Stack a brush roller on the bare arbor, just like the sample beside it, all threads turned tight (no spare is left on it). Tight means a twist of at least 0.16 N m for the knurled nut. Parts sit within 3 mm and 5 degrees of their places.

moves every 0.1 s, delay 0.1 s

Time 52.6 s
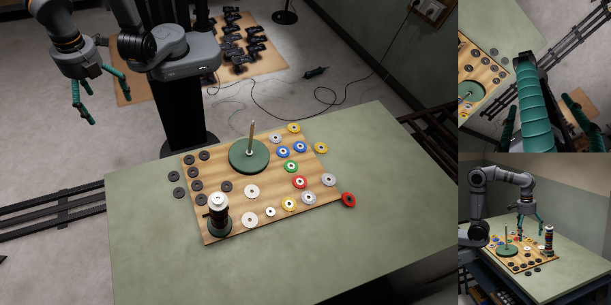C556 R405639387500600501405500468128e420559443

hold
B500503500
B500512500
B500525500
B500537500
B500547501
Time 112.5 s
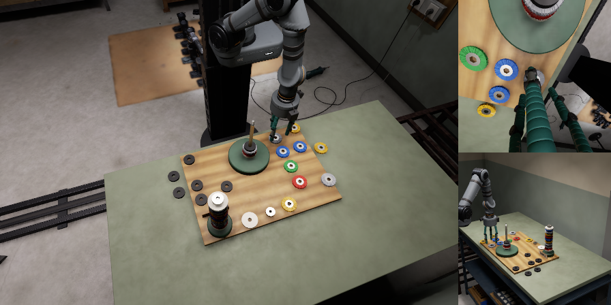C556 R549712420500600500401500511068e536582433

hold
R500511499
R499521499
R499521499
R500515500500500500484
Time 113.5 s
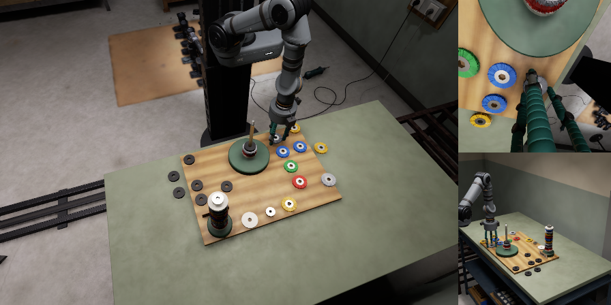C556 R549721419500600500401500510057e540589429

R500500500500500500493
R500500500500500500504
hold
hold
R500490500
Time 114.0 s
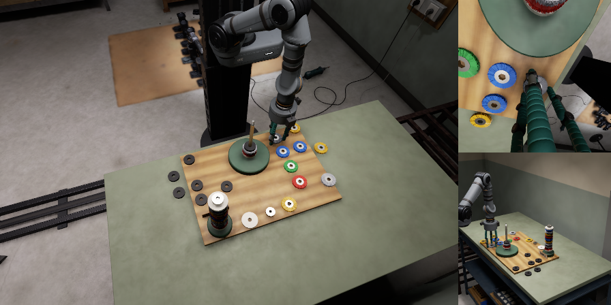C556 R549721419500600500401500511057e540589429

R499479499
R497466497500499499500
R494457496500497500500
R492453494500495500500
R491452492500493501500
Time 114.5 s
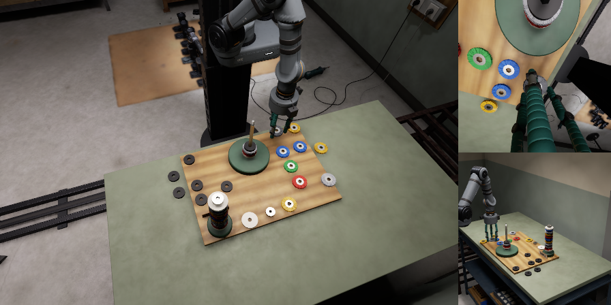C556 R547701417501600499400501506057e528574437

R489452492501492501500
R488452491501492501500
R486454488500491500500
R484455486500491500500
R480457483500491501500
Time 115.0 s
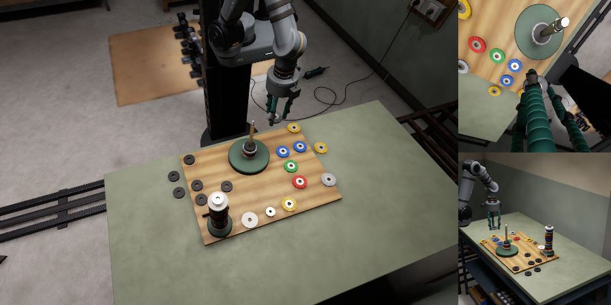C556 R538673411501600500401501489057e511564448

R477460480500491501500
R473466476500492501500
R469472474500493501500
R468482473500494501500
R470492475500495501500
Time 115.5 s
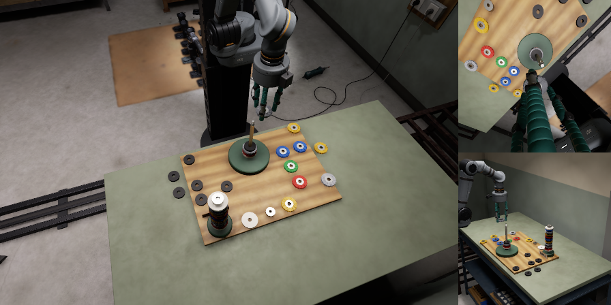C556 R525659400501600500403501476057e502562450

R480505482
R490513491
R497510497
hold
hold
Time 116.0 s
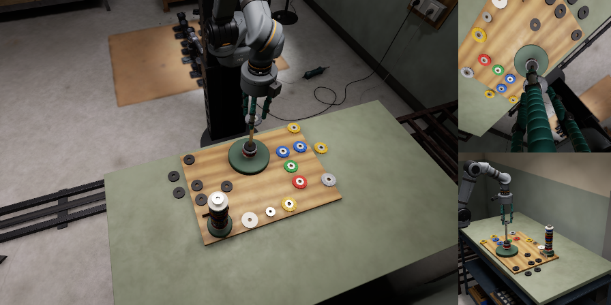C556 R519662395500600500403500474057e501564446

hold
hold
R501501500
R501502500
R500504500
R500505500
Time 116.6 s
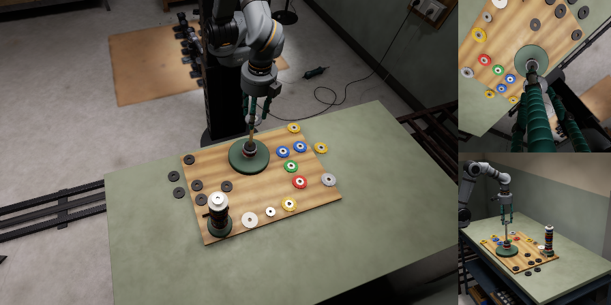C556 R519663395500600500404500474057e501564445

R500505500500501500500
R500505500
R500506500
R500506500
R500505500
